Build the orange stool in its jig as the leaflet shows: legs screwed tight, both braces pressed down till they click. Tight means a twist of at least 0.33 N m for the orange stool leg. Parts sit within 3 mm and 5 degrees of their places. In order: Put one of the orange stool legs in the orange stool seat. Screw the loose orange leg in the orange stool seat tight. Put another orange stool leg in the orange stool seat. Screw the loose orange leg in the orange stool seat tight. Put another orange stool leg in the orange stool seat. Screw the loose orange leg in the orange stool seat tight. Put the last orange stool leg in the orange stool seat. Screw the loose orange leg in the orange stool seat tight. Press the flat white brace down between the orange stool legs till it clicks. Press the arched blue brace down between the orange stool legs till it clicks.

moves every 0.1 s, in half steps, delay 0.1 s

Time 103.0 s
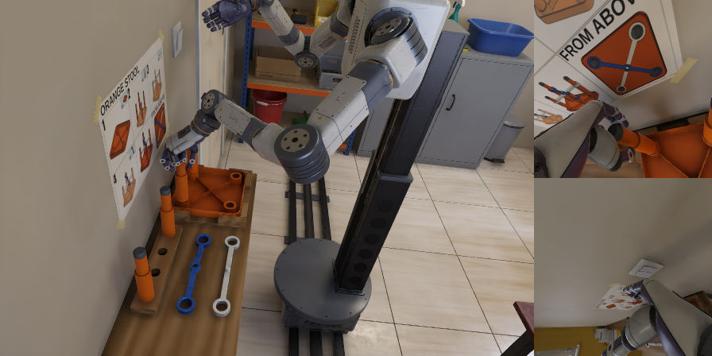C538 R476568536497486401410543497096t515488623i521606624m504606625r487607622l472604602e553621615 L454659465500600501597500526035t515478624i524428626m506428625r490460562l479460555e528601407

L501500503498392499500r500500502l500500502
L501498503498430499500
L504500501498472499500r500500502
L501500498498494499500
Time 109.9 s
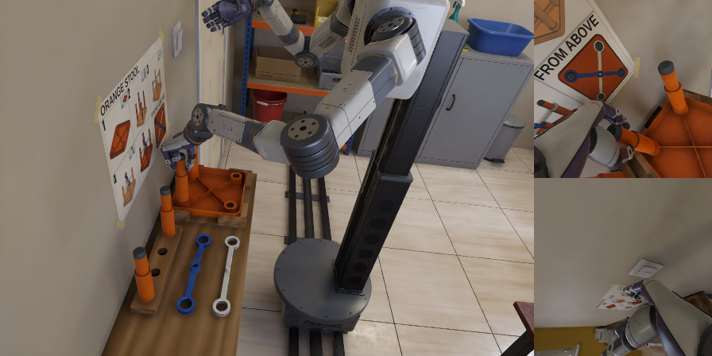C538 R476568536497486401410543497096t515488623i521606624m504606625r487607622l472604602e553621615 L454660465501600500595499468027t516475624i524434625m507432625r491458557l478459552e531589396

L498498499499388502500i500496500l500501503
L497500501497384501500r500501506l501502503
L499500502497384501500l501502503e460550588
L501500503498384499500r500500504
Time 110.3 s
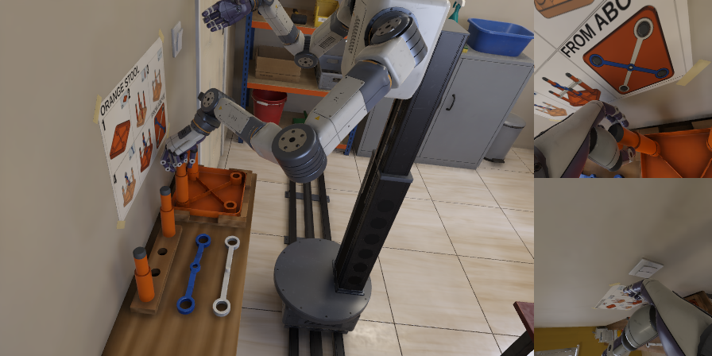C538 R476568536497486401410543497096t515488623i521606624m504606625r487607622l472604602e553621615 L454660465500600501590500544035t516478624i524428625m507428625r490460563l479461556e528601407

L501498503498390499500r500500502
L502500501498430499500t499500500l500499501
L502500501498470499500r500500501
Ll500499501
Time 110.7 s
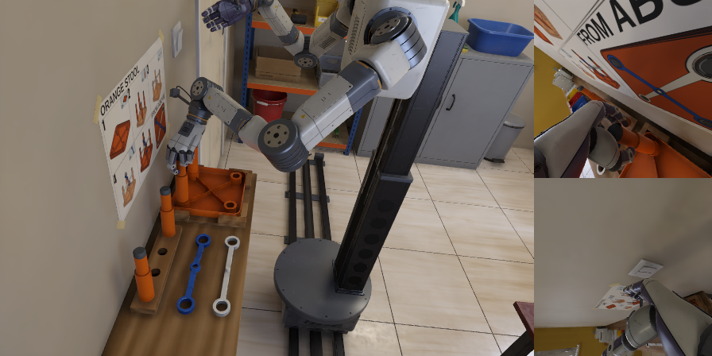C538 R476568536497486401410543497096t515488623i521606624m504606625r487607622l472604602e553621615 L454659465499600500547500588035t515478624i524428625m507428625r490460565l479462558e522609424

hold
Ll500500501
Lt500495500i500505500m500509500
hold
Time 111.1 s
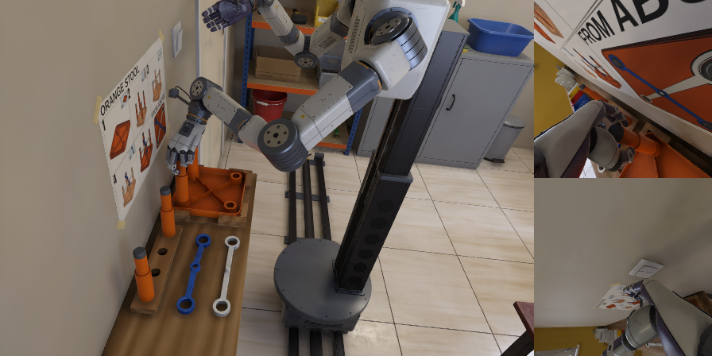C538 R476568536497486401410543497096t515488623i521606624m504606625r487607622l472604602e553621615 L454659465500600500546500589035t515478624i524428625m507428625r490460566l479461559e521609425

L500500500500502500500i500505500m499505500
L500500500500504500500t500496500i500505500
L500500500i500505500
L500500500500502500500t500496500
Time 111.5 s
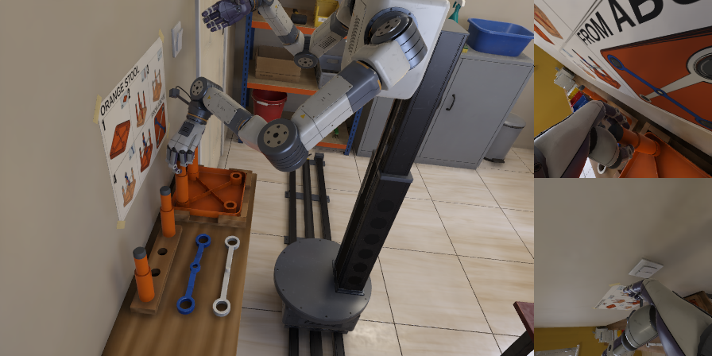C538 R476568536497486401410543497096t515488623i521606624m504606625r487607622l472604602e553621615 L454659465500600500548500588023t515473624i524435625m506435625r490460566l479461559e521609425

L498500499500526500500t501494499i499503499m500503499e505486474
L498502499500570500500t502483495i498508497m500508497r500499498l500499498
L501502498500604500500t503474490i498513495m500512495r500500497l501500497
L501502498500614500500t502477491i498511496m500510496l501500497e539456405
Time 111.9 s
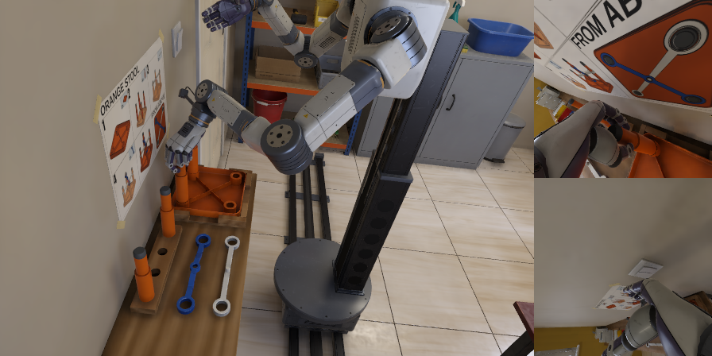C538 R476568536497486401410543497096t515488623i521606624m504606625r487607622l472604602e554621615 L454660465500600499573500568019t516471624i524437625m506437625r490460565l479461558e523606419

L501502498501616498500t501478493i498511497r500500497l501500497
L498502499501618498500t500480493r500500497
L498500499502590501500t499480494m500509497r500500497l500500498
L501500498503546503500t499482494i499510497m500508497r500500497l500500498
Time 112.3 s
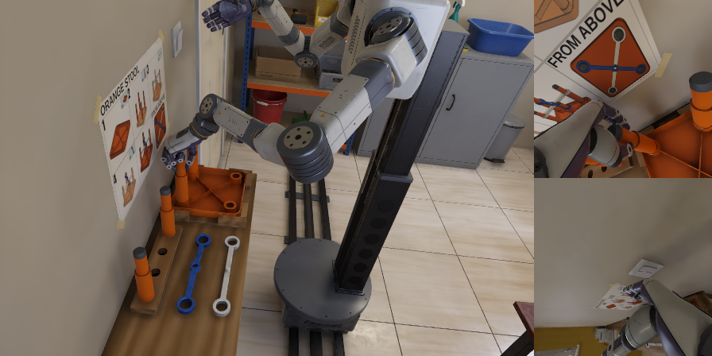C538 R476568536497486401410543497096t515488623i521606624m504606625r487607622l472604602e553621615 L454660465501600499600499494019t517471624i523436625m506437624r490460561l479461555e530597402

L500500500502514501500t499483494l500500498
Lt498487496i499507498m500506498r500499497l500499498
L498500499t498490498i499506499m500504499
Lt499492498i499504499m500503499
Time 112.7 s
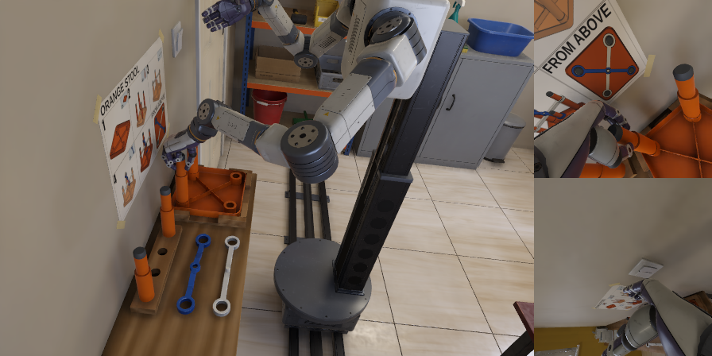C538 R476568536497486401410543497096t515488623i521606624m504606625r487607622l472604602e553621615 L454660465500600500598500482019t516471624i524437625m506437625r491460558l479460552e532594398

L501500498500498500500t500497500i500501500m500501500r500500501
L501502498500488500500t501500500i500499500m500499500l500501501e497500503
L500502500500450500500t500503500i500497500m500497500r500501501
L500502500500410500500t500504499i500495499m500495499
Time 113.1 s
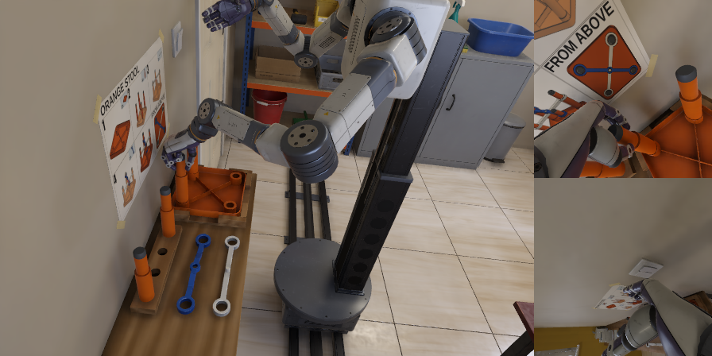C538 R476568536497486401410543497096t515488623i521606624m504606625r487607622l472604602e553621615 L454660464500600500599500489022t516473625i524435626m506435625r491460558l479460553e531594399

L501500503500388500500t500506500i500493500m500494500r500500503l500500502e467552571
L499498504500382500500t500504500i500495500r500500504l501501503
L499498504498382499500r500501503l500500505
L501500503498390499500t499500500r499500502e462536599
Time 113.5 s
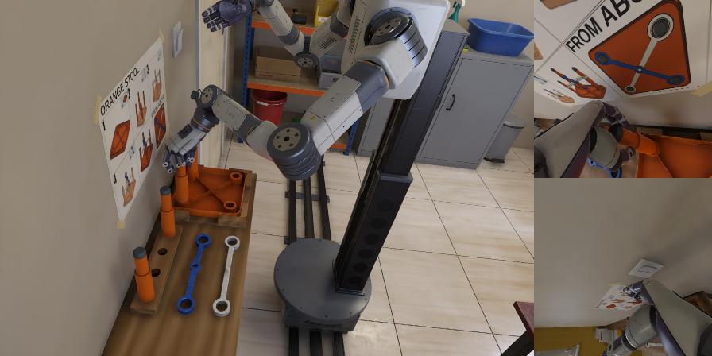C538 R476568536497486401410543497096t515488623i521606624m504606625r487607622l472604602e553621615 L454660465500600501579500562034t516478624i524429625m506429625r491460562l479461555e526603411

L504500501498428499500r499500502l500500503
L502498501498472499500r500500502
L500500500498494499500r500500502
hold
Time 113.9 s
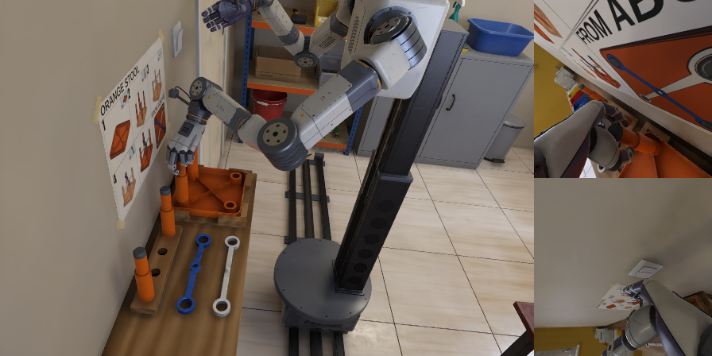C538 R476568536497486401410543497096t515488623i521606624m504606625r487607622l472604602e553621615 L454660465500600500547500589034t515478624i524428625m506429625r490461564l479461559e521608424

L500500500r500499501
Lt500495500i500505500m500504500r500499501
L500500500500502500500
Lt500495500i500505500m500505500r500500501
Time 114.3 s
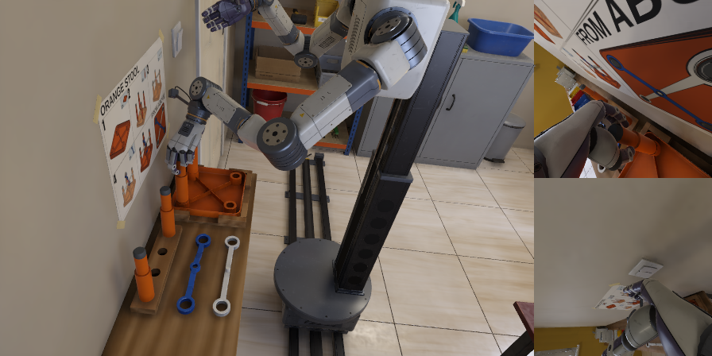C538 R476568536497486401410543497096t515488623i521606624m504606625r487607622l472604602e553621615 L454660465500600500546500589029t515476624i524431625m506431625r490460565l479461559e521608425

L501500498500502500500t500496500i500505500m500505500
L500500500500504500500t500496500i500505500m500505500
Lt500496499i499502499m500501499
L500502500500526500500t501484495i498506497m500505497r500499498l500499498
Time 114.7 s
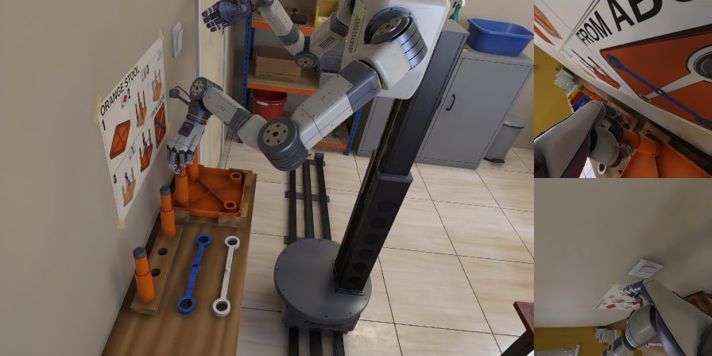C538 R476568536497486401410543497096t515488623i521606624m504606625r487607622l472604602e553621615 L454659465500600500548500588021t515472625i524435626m506436625r490460566l479461559e521608424

L498502499500570500500t502475491i498511496m499510495r500500497l501500497
L499502497500604500500t502478492r500500497l501499497e533464408
L499500497502614501500t502477492i499512497r500500497l501499497
L499500497503616499500r500500497
